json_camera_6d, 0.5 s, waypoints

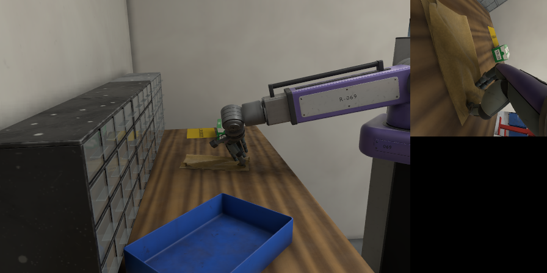R 125 88 1149, 42 84 36, -26 -26 93, 43, tips 16 17 122, 21 73 123, 4 76 123, -12 71 120, -28 72 108. Camera 423, -3 -96 -28
{"arm": {"position": [0.125, 0.088, 1.149], "rotation": [-0.869, 0.483, -0.109, -0.263, -0.264, 0.928], "gripper": 0.043, "thumb": [0.016, 0.017, 0.122], "index": [0.021, 0.073, 0.123], "middle": [0.004, 0.076, 0.123], "ring": [-0.012, 0.071, 0.120], "little": [-0.028, 0.072, 0.108]}}

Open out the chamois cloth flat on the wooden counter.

{"arm": {"position": [0.125, 0.088, 1.150], "rotation": [-0.870, 0.481, -0.104, -0.263, -0.276, 0.924], "gripper": 0.040, "thumb": [0.016, 0.017, 0.121], "index": [0.021, 0.072, 0.123], "middle": [0.004, 0.074, 0.123], "ring": [-0.012, 0.068, 0.119], "little": [-0.028, 0.070, 0.108]}}
